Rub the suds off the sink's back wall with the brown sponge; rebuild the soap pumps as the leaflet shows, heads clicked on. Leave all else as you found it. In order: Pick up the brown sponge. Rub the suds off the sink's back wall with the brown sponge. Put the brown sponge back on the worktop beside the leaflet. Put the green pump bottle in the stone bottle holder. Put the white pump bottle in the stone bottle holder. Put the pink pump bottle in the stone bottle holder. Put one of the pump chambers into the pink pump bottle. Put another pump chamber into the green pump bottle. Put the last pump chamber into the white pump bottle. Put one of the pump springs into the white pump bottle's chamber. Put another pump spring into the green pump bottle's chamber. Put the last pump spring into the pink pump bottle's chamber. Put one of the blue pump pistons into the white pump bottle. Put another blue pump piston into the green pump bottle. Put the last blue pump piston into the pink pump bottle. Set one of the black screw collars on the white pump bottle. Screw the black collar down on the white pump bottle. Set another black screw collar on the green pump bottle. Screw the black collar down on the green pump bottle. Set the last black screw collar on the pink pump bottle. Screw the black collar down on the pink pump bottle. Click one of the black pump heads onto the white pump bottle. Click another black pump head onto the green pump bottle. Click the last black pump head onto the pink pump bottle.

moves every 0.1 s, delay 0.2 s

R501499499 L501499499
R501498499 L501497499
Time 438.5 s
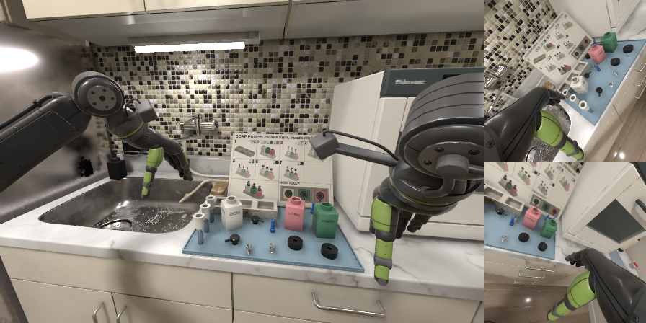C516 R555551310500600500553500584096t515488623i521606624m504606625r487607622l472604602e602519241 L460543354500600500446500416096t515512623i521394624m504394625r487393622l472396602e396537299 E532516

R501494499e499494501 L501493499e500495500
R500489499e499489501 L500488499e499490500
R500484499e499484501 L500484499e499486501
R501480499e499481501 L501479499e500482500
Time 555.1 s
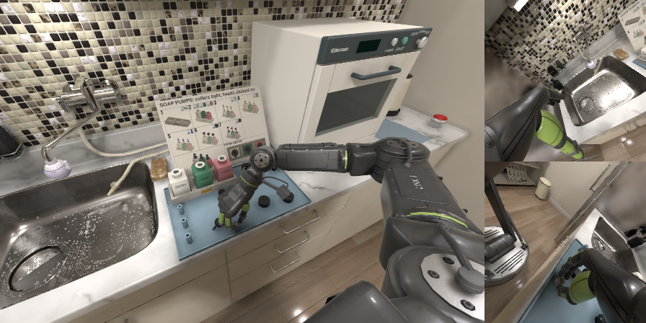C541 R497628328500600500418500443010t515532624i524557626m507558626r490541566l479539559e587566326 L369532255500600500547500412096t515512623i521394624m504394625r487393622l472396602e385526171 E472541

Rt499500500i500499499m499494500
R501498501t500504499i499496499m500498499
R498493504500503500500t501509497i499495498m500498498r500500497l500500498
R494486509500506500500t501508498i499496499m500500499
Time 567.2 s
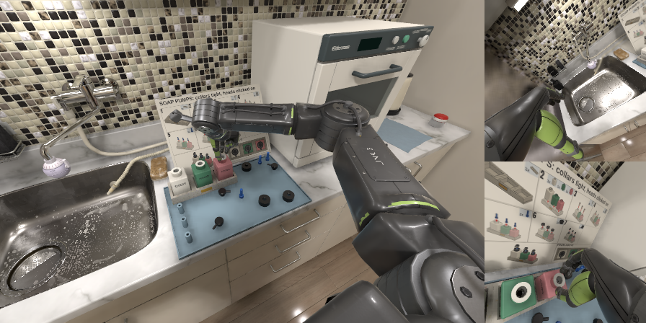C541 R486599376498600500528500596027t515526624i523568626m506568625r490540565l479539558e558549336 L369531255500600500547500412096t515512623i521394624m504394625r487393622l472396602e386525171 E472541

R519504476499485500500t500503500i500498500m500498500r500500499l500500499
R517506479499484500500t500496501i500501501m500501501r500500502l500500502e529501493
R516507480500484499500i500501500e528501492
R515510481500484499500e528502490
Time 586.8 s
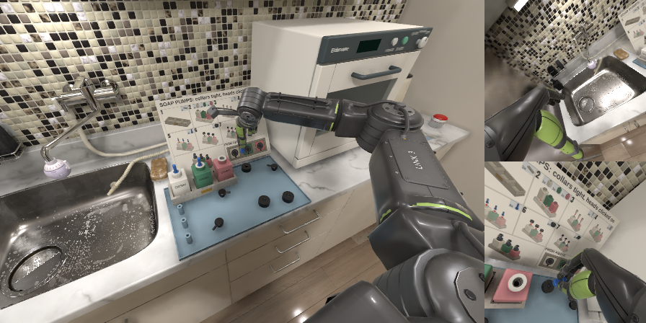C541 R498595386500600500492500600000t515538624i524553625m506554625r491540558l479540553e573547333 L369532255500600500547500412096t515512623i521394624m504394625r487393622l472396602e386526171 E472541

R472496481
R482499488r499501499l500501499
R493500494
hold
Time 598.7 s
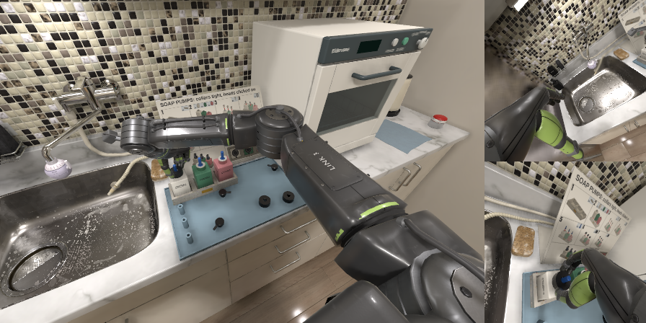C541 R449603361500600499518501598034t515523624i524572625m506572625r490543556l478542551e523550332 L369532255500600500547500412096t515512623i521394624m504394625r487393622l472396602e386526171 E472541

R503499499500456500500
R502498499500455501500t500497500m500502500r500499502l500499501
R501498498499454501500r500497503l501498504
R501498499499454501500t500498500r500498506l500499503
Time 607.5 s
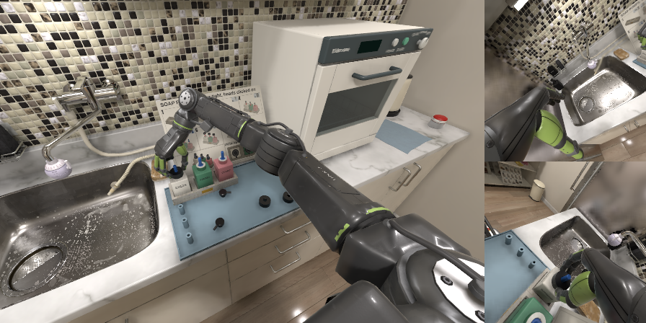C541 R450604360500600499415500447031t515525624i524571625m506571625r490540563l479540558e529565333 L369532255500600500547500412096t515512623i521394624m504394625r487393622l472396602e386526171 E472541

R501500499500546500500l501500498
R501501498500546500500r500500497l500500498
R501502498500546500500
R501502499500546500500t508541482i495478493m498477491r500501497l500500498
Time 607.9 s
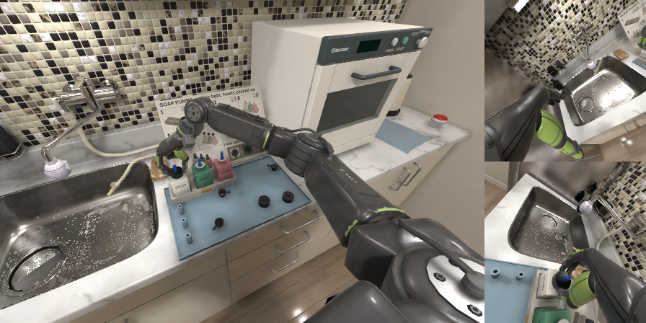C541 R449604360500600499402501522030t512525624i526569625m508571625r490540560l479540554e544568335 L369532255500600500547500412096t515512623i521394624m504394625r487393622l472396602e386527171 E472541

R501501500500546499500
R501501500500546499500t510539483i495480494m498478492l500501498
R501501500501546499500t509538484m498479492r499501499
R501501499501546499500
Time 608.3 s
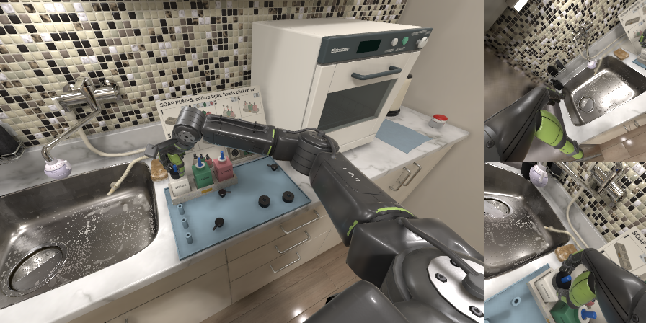C541 R449604360500600498433501574030t514525624i525569625m507570625r490541558l479540553e543567335 L369532255500600500547500412096t515512623i521394624m504394625r487393622l472396602e386526171 E472541

R501500499500544499500t506537484m500481492r500501499l500501499
R501500499500539499500t504537485m501482493r500501499
R501501499500533499500
R501500500500530499500
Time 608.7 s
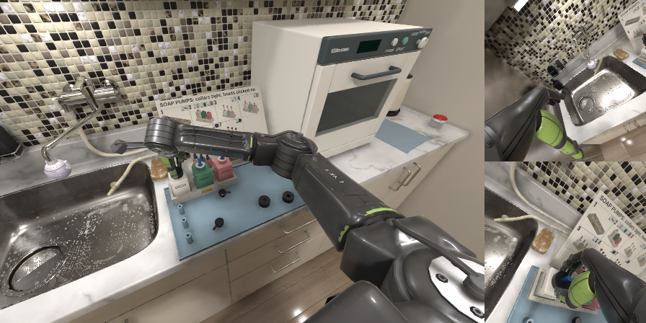C541 R449604360499600499497501600031t516524624i524570625m506570625r490542556l478541551e529567333 L369532255500600500547500412096t515512623i521394624m504394625r487393622l472396602e386526171 E472541

R502500500500529499500
R502501499500525499500
R502500499500520499500
R503500499500514499500t509535486i497480494r500501499
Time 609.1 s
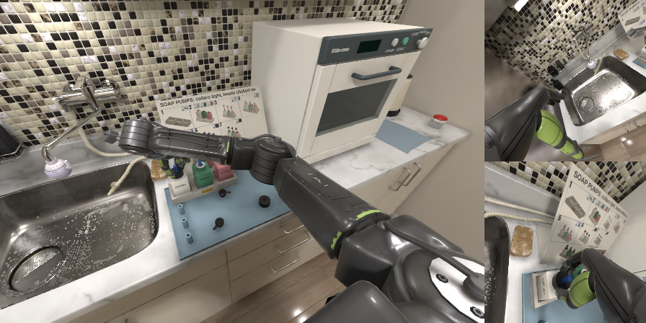C541 R449604361499600499532501595031t513525624i524570625m506571625r490542556l478541551e518567329 L369532255500600500547500412096t515512623i521394624m504394625r487393622l472396602e386526171 E472541

R503501499500509499500i497481494
R503500499500507499500
R502500499500507500500
R502500500500507500500t510534486
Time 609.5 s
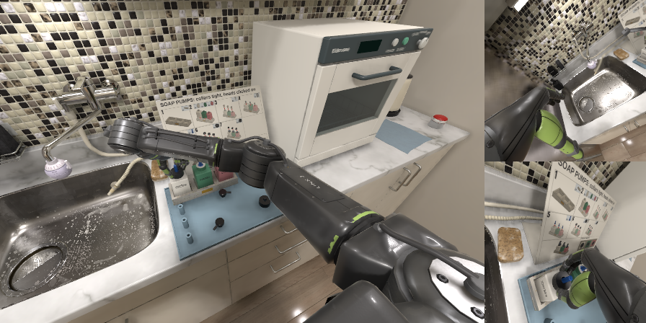C541 R449604361500600500547500588030t512525624i525569625m507571625r490543556l478541551e514567327 L369532255500600500547500412096t515512623i521394624m504394625r487393622l472396602e386526171 E472541

R503500499499507500500
R503500499499508500500
R501499499500498500500t513535486
hold
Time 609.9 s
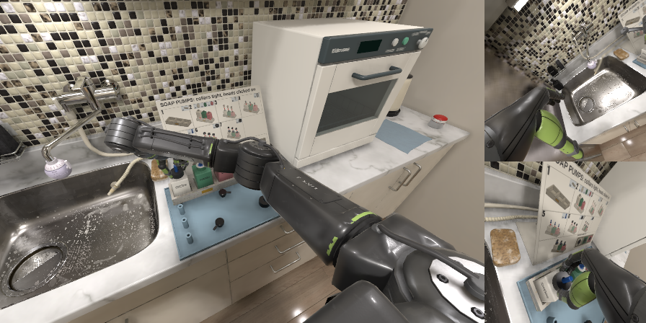C541 R449604361499600499555501584030t510524624i525568625m507571625r490543556l478541551e511567326 L369532255500600500547500412096t515512623i521394624m504394625r487393622l472396602e386526171 E472541

Rt515535486
R502499500
hold
Rt509523494i497489497m499488496
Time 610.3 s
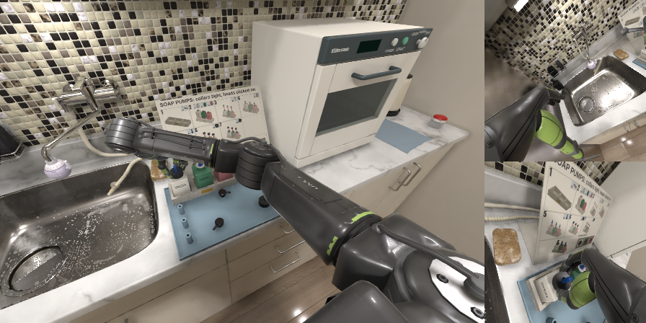C541 R449604361500600500550500587031t512524624i525568625m507571625r490543556l478541551e512567326 L369532255500600500547500412096t515512623i521394624m504394625r487393622l472396602e386526171 E472541

Rt501504500i500498500m500498500
Rt500498500i500502500m500502500
Rt500497500i500504500m500504500
Rt502492500i500508500m500507500r500499501l500499501
Rt503490500i499511500m500510500r500499502l501498503
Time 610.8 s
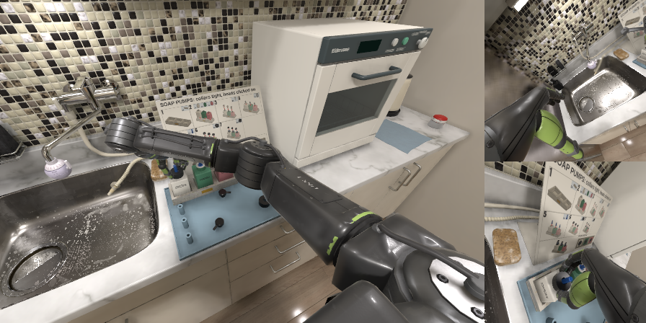C541 R449604361500600500550500586035t511522624i525570625m507572626r490543556l478541551e512567326 L369532255500600500547500412096t515512623i521394624m504394625r487393622l472396602e386526171 E472541

Rt503494500i499507500m500504500r500498506l501498505
Rt502499500i499502500r500499504
R501496499
R501489499r500500505l500500502e499488502
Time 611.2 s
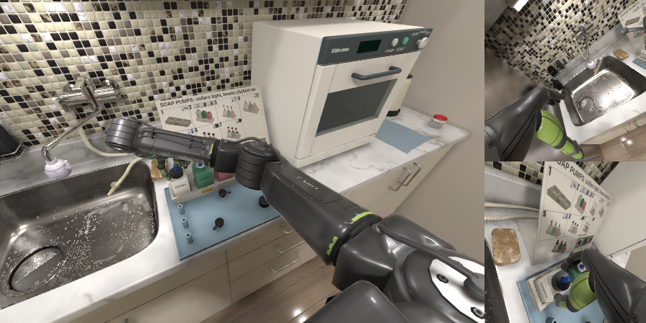C541 R449604361500600499551501586052t514513624i524580625m507580626r490541560l479539555e512567326 L369532255500600500547500412096t515512623i521394624m504394625r487393622l472396602e386526171 E472541

R503482499e501481504
R507475499501498500500l500500502e507476507
R516475498500495500500t500499500i499501500m500501500l500500502e521475512
R532482495500489500500e541476519
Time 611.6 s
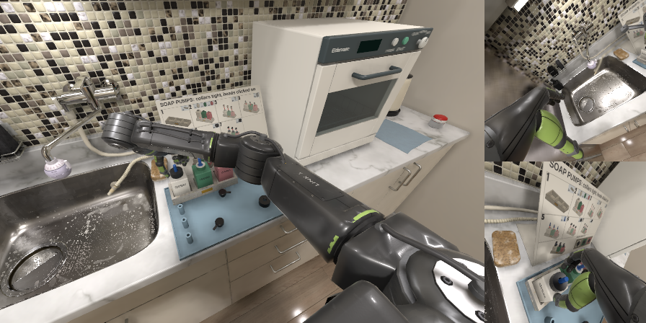C541 R450597360500600500550500587050t515514624i524579625m507579626r490541565l479539558e514560328 L369532255500600500547500412096t515512623i521394624m504394625r487393622l472396602e386526171 E472541

R545490494500483500500i500501500e559476521 Le500500500
R552498493499479500500e568486517
R553505491498477500500e569497510
R550510491499475500500
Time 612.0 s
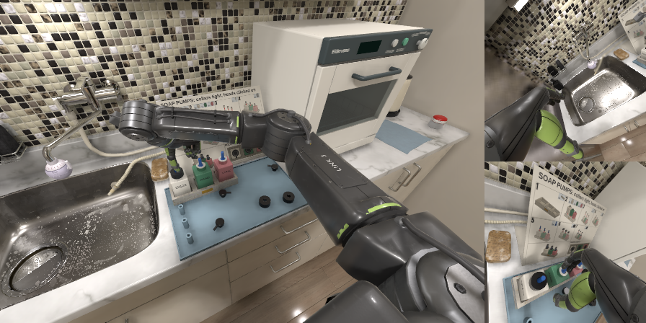C541 R467593358500600501528499596052t515513624i524580625m507580626r490541566l478539559e538551336 L369532255500600500547500412096t515512623i521394624m504394625r487393622l472396602e386526171 E472541

R549514492499474500500
R548516492499473500500
R548517492500473500500
R548519492500474500500
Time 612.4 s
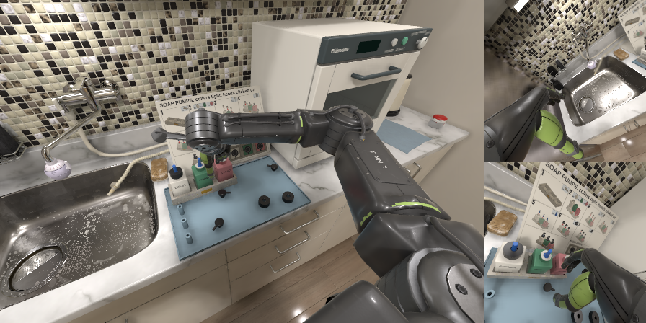C541 R488599355500600500489500599052t515513624i524580625m507580626r490541566l478539559e569554334 L369532255500600500547500412096t515512623i521394624m504394625r487393622l472396602e386527171 E472541

R546523493500476500500
R542528494500477500500
R538531494500479500500
R535532494500481500500
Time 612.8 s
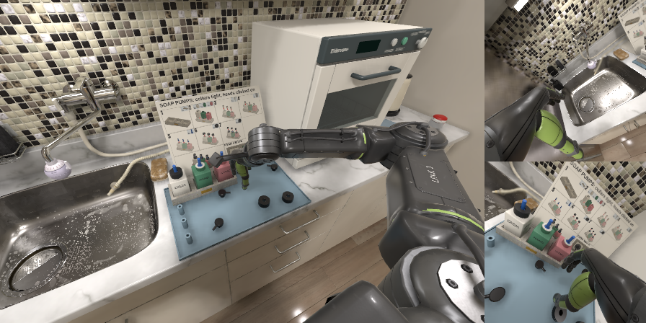C541 R508610352500600500452500588052t515513624i524580625m507580626r490541566l478539559e596557321 L369532255500600500547500412096t515512623i521394624m504394625r487393622l472396602e385527171 E472541

R530529495500484500500
R522521497500488501500
R513512498500493501500
R505505499
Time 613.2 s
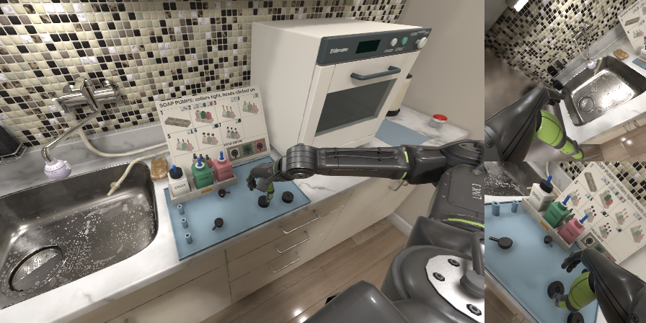C541 R520622350500600501432499574052t515513624i524580625m507580626r490541566l478539559e609557309 L369532255500600500547500412096t515512623i521394624m504394625r487393622l472396602e385527171 E472541

R501501500
hold
hold
hold
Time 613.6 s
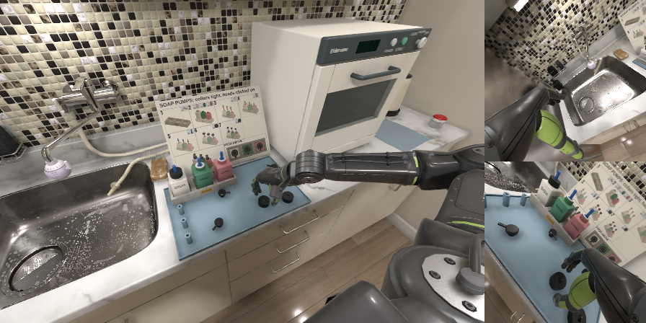C541 R522624350500600500431499572052t515513624i524580625m507580626r490541566l478539559e610557308 L369532255500600500547500412096t515512623i521394624m504394625r487393622l472396602e385527171 E472541

hold
hold
R499499500
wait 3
R499505502500499499500
R499511503499498499500t500506500i500494500m500493500
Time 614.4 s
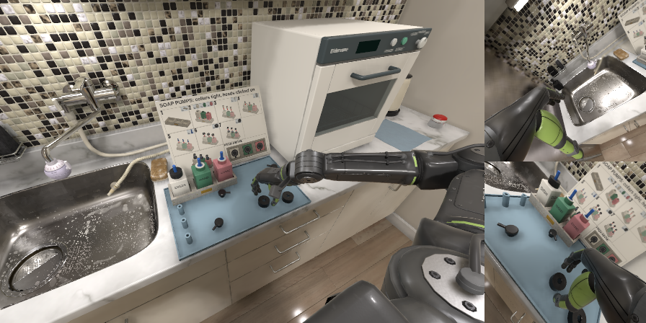C541 R521624350500600500431499572052t515513624i524580625m507580626r490541566l478539559e610557308 L369532255500600500547500412096t515512623i521394624m504394625r487393622l472396602e385527171 E472541

R499513502t500512500i500488500m500487500
R500512501t500512500i500488500
R501508500t501505500i499498500m499498499
Rt501510498i499499499m499497498r500500498l501500498
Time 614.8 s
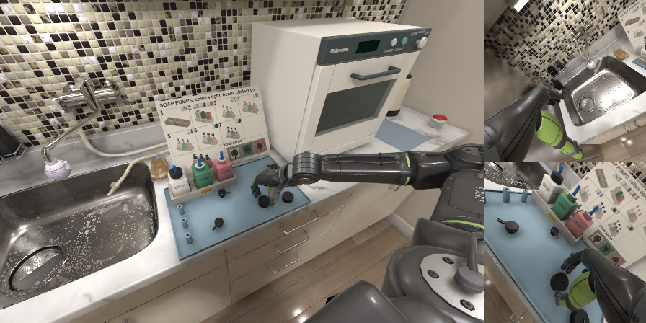C541 R521629351500600499430501571034t515521625i524570626m507571626r490541566l478539559e608559310 L369532255500600500547500412096t515512623i521394624m504394625r487393622l472396602e385527171 E472541

Rt502517496i499496498m500494497r500500497
Ri499493498m500493498l501501497
R500500500t501516496i499491498m500491497r500500497
R499498500500499500500m500491498r500500497l500500498
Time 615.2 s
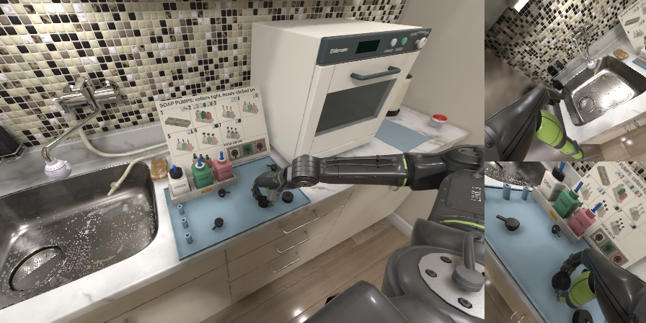C541 R521630351500600500430501571033t515524624i524571625m506571625r490541563l479539557e608559310 L369532255500600500547500412096t515512623i521394624m504394625r487393622l472396602e385527171 E472541

R496493501500496500500l500500498
R492486503500492501500t500512497i499493499m500492498r500500497l500500498
R484475506500486501500t499510498i499494499m500494498l500501498
R477466508500480500500r500501497l500501498e488492514
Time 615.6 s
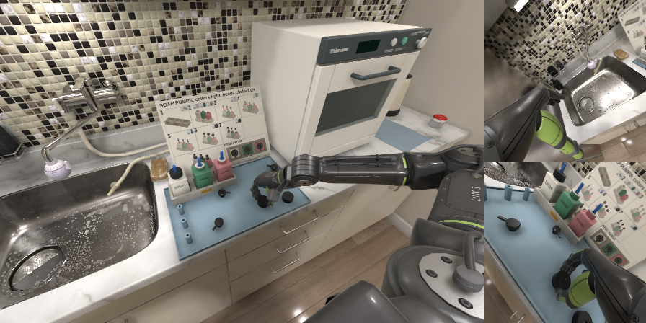C541 R520628351501600499426501568032t515524624i524571625m506571625r490540560l479540554e607559311 L369532255500600500547500412096t515512623i521394624m504394625r487393622l472396602e385527171 E472541

R472462510500475500500l500501498e482490519
R469462511500472500500
R466464511500469500500t501512497r499501499l500501499
R464467512500468500500t501514497i499494499m500493498r499501499
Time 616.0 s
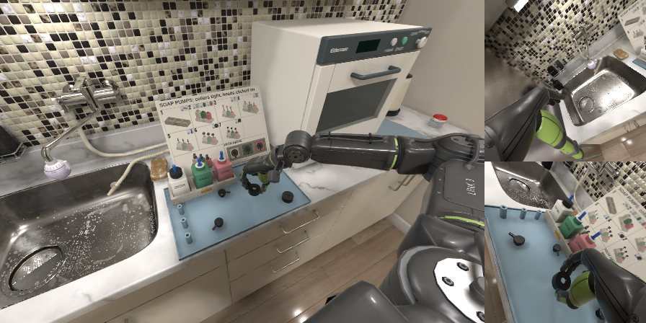C541 R509613355501600499409501541033t514523624i524571625m506571625r491541557l478541552e599555319 L369532255500600500547500412096t515512623i521394624m504394625r487393622l472396602e385526171 E472541

R463470512500467501500t501516497i499493499m500492498
R463473512500466501500t501516496r500501499
R461475513501466500500i499492498
R460478513501468500500m500491497
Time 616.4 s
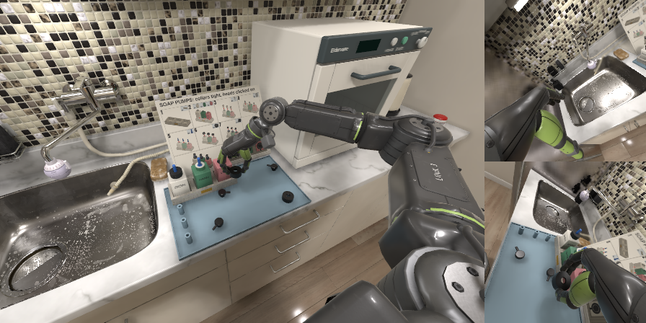C541 R493599361501600499400501492033t514523624i524571625m506571625r490542556l478542551e579554331 L369532255500600500547500412096t515512623i521394624m504394625r487393622l472396602e385526171 E472541

R460485513500472501500
R462492513500477500500e428492505 Le500500500
R470496510501483500500e438491500
R480498507501489500500
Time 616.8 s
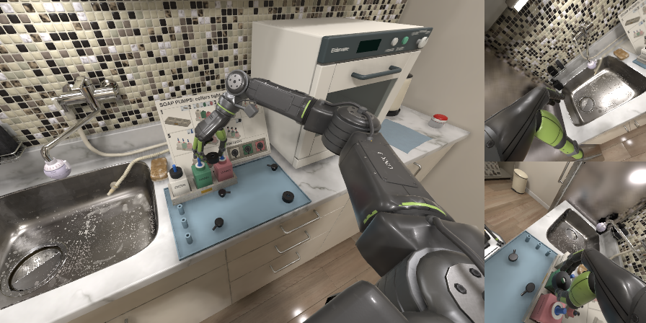C541 R473591367500600499417500445032t514523624i524570625m506571625r490543556l478542551e548551337 L369532255500600500547500412096t515512623i521394624m504394625r487393622l472396602e386526171 E472541

R491500504501494500500i499493499m500492498
R498499502t501511498i499495499m500494498
hold
hold
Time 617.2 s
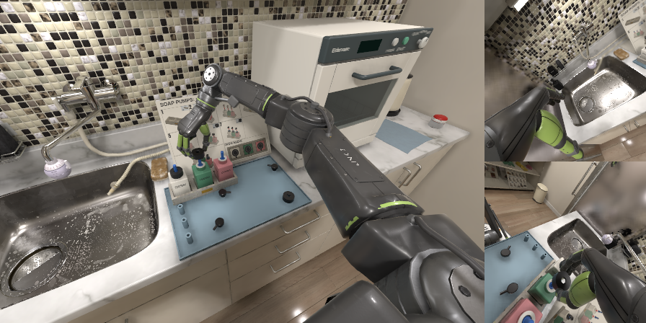C541 R467591369501600500424500436032t514523624i524571625m506571625r490543556l478542551e536550336 L369532255500600500547500412096t515512623i521394624m504394625r487393622l472396602e386526171 E472541

hold
R502504499
R503509499500500501500
R504514499
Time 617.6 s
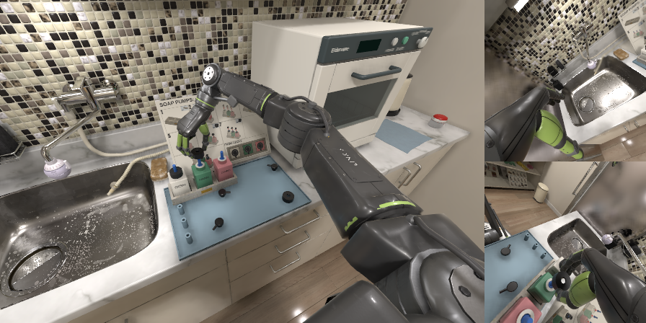C541 R467591369500600500423500436033t514523624i524570625m506571625r490543556l478542551e536550336 L369532255500600500547500412096t515512623i521394624m504394625r487393622l472396602e386526171 E472541

R503518499
R502518500
R501515500
R501511499
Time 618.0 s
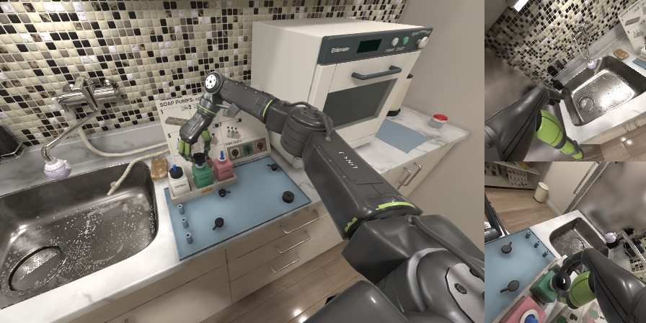C541 R467599369500600500423500436033t514523624i523570625m506571625r490543556l478542551e537554336 L369532255500600500547500412096t515512623i521394624m504394625r487393622l472396602e386526171 E472541

R502507499
R502503499
hold
hold
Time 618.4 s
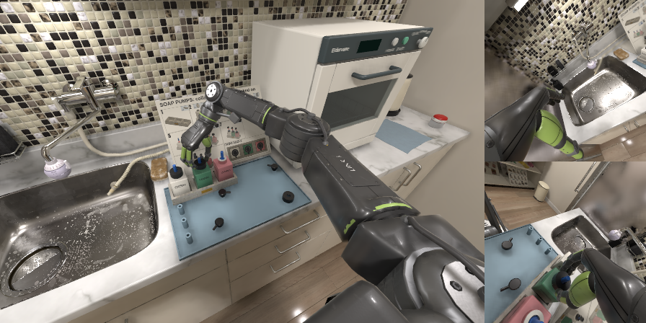C541 R467603369500600500423500436033t514523624i523570625m506571625r490543556l478542551e537556336 L369532255500600500547500412096t515512623i521394624m504394625r487393622l472396602e386526171 E472541

hold
hold
R502499500
hold
R502499499
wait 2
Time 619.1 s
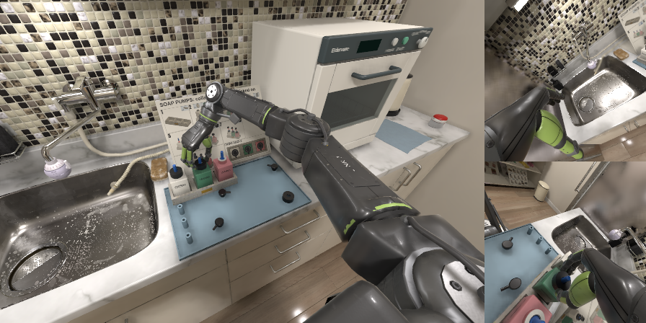C541 R467603369500600500423500436033t514523624i523570625m506571625r490543556l478542551e537556336 L369532255500600500547500412096t515512623i521394624m504394625r487393622l472396602e386526171 E472541

R502500499500503500500t500513497m500494499
R502500499500519500500
R502500500500537500500t501513497i499494499
R503500500500544500500t503515497i499493499m500492498
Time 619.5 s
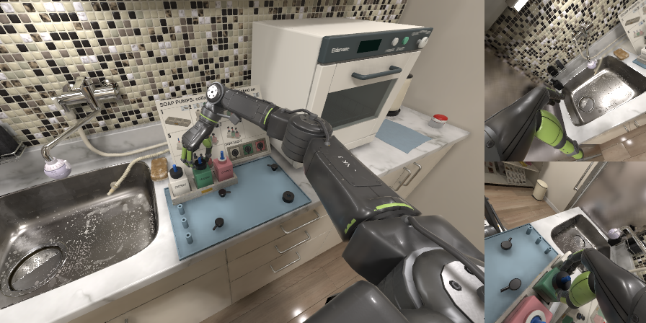C541 R468603369500600500416500446033t513523624i524570625m506571626r490543556l478542551e543557337 L369532255500600500547500412096t515512623i521394624m504394625r487393622l472396602e386526171 E472541

R503501499500546500500t503517496i499491498m500491497
R502501499500546500500t503519496i499490498m500490497
R502501499500545501500
R502501498500545501500t503518495m500490497
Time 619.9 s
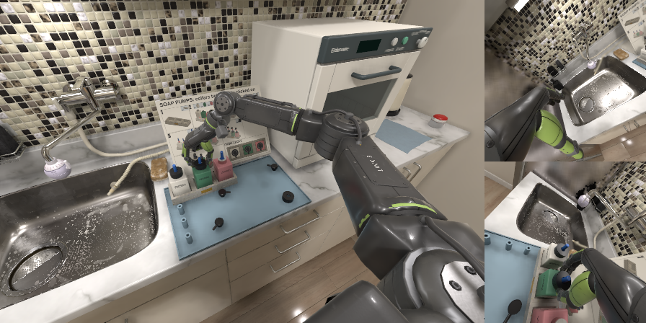C541 R467603369501600500402501519032t513524624i524570625m506571625r490543556l478542551e560555336 L369532255500600500547500412096t515512623i521394624m504394625r487393622l472396602e386526171 E472541

R501501498500546500500
R501501499500546500500
R501501499500546500500
R501500499500546499500
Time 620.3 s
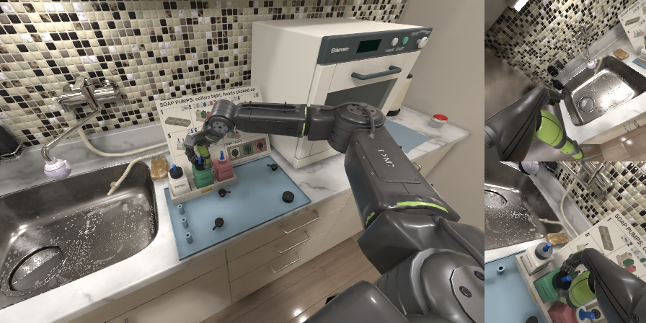C541 R467603369499600500430500572032t514524624i524571625m506571625r490543556l478542551e561550336 L369532255500600500547500412096t515512623i521394624m504394625r487393622l472396602e386526171 E472541

R501501500500546499500
R502501500500546499500
R502500499500545499500t502517496
R502500499500532499500t501508499i499495499m500495499
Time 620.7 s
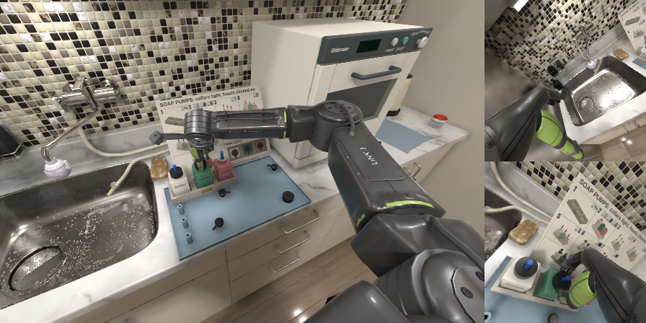C541 R467603369499600500493500600032t514524624i524571625m506571625r490543556l478542551e547550337 L369532255500600500547500412096t515512623i521394624m504394625r487393622l472396602e386526171 E472541

Rt500499500i500501500m500501500
R502500499500489500500t500498500i500503500m500503500
R502500499500468500500t500496500i500505500m500505500
R503500499500457500500t500495500i500505500m500505500r500499502l500499502
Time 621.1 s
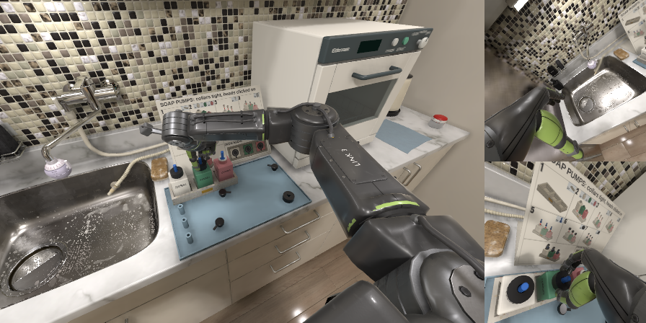C541 R468604369500600500506500600037t514522624i524573625m506573626r490543556l478542551e543551337 L369532255500600500547500412096t515512623i521394624m504394625r487393622l472396602e386526171 E472541

R502499499500455500500r500499504l500498503
R501497499500454500500i499501500m500501500r500497505l501498506
R500497500500454501500t501499500r500499506l500500504
R501497500500454501500r500500504l500500503
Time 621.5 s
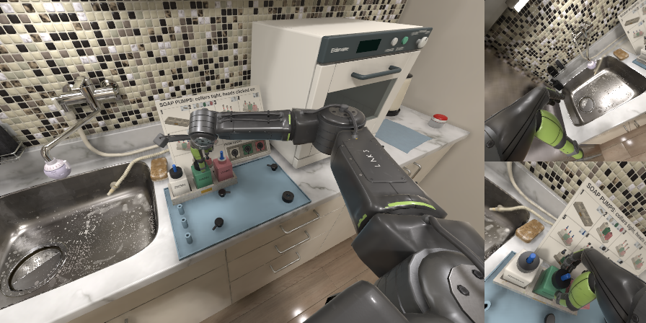C541 R467604369501600500449501586045t514517624i524577625m506577626r490541560l478540555e557552337 L369532255500600500547500412096t515512623i521394624m504394625r487393622l472396602e386526171 E472541

R501497501500454501500r500501503l500500502
R501498501500454501500r500500502
R502498501500455501500
R501498501500455501500r500499501l501500501
